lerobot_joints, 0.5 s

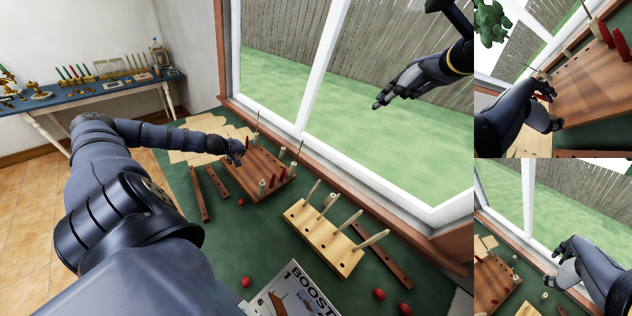R joints 103 11 -75 69 76 -71 61, 646 72 491, -1 38 -92, 99 11 3, 25, tips 15 19 124, 15 74 125, 6 43 74, -10 40 66, -22 39 60. L joints 17 85 -42 119 26 -46 58, 477 428 147, 13 19 -97, -99 0 -13, 48, tips 15 -15 124, 24 -78 126, 6 -79 125, -10 -40 66, -21 -40 59. Torso joints 728. Base. Head 44 46. Camera 108 57 682, 50 49 -71, 70 -71 0
{"right_j1.pos": 103.4, "right_j2.pos": 11.3, "right_j3.pos": -75.1, "right_j4.pos": 69.0, "right_j5.pos": 76.3, "right_j6.pos": -71.3, "right_j7.pos": 61.0, "right_grip.pos": 26, "right_thumb_x.pos": 14.8, "right_thumb_y.pos": 18.6, "right_thumb_z.pos": 123.9, "right_index_x.pos": 14.7, "right_index_y.pos": 74.5, "right_index_z.pos": 125.3, "right_middle_x.pos": 6.5, "right_middle_y.pos": 43.1, "right_middle_z.pos": 73.8, "right_ring_x.pos": -9.7, "right_ring_y.pos": 39.9, "right_ring_z.pos": 65.9, "right_little_x.pos": -21.6, "right_little_y.pos": 38.8, "right_little_z.pos": 59.8, "left_j1.pos": 16.7, "left_j2.pos": 85.3, "left_j3.pos": -42.0, "left_j4.pos": 118.9, "left_j5.pos": 26.4, "left_j6.pos": -45.7, "left_j7.pos": 57.6, "left_grip.pos": 50, "left_thumb_x.pos": 15.0, "left_thumb_y.pos": -15.4, "left_thumb_z.pos": 124.1, "left_index_x.pos": 23.9, "left_index_y.pos": -78.3, "left_index_z.pos": 125.5, "left_middle_x.pos": 6.0, "left_middle_y.pos": -78.8, "left_middle_z.pos": 124.9, "left_ring_x.pos": -9.6, "left_ring_y.pos": -39.9, "left_ring_z.pos": 65.8, "left_little_x.pos": -21.1, "left_little_y.pos": -39.6, "left_little_z.pos": 59.0, "t1.pos": 728.4, "forward.pos": 0.0, "left.pos": 0.0, "turn_left.pos": 0.0, "pan.pos": 44.5, "tilt.pos": 45.6}

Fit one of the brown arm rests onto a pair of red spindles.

{"right_j1.pos": 103.4, "right_j2.pos": 11.0, "right_j3.pos": -75.2, "right_j4.pos": 68.7, "right_j5.pos": 76.3, "right_j6.pos": -71.3, "right_j7.pos": 60.9, "right_grip.pos": 26, "right_thumb_x.pos": 14.9, "right_thumb_y.pos": 18.5, "right_thumb_z.pos": 123.9, "right_index_x.pos": 14.5, "right_index_y.pos": 74.5, "right_index_z.pos": 125.3, "right_middle_x.pos": 6.5, "right_middle_y.pos": 43.9, "right_middle_z.pos": 73.0, "right_ring_x.pos": -9.8, "right_ring_y.pos": 40.3, "right_ring_z.pos": 66.2, "right_little_x.pos": -21.1, "right_little_y.pos": 39.3, "right_little_z.pos": 59.4, "left_j1.pos": 8.3, "left_j2.pos": 97.6, "left_j3.pos": -55.7, "left_j4.pos": 120.8, "left_j5.pos": 1.5, "left_j6.pos": -30.4, "left_j7.pos": 75.7, "left_grip.pos": 50, "left_thumb_x.pos": 15.1, "left_thumb_y.pos": -15.3, "left_thumb_z.pos": 124.1, "left_index_x.pos": 24.1, "left_index_y.pos": -78.7, "left_index_z.pos": 125.5, "left_middle_x.pos": 5.9, "left_middle_y.pos": -79.0, "left_middle_z.pos": 124.9, "left_ring_x.pos": -9.7, "left_ring_y.pos": -39.8, "left_ring_z.pos": 65.7, "left_little_x.pos": -21.6, "left_little_y.pos": -39.6, "left_little_z.pos": 58.4, "t1.pos": 728.2, "forward.pos": 0.0, "left.pos": 0.0, "turn_left.pos": 0.0, "pan.pos": 44.5, "tilt.pos": 45.6}
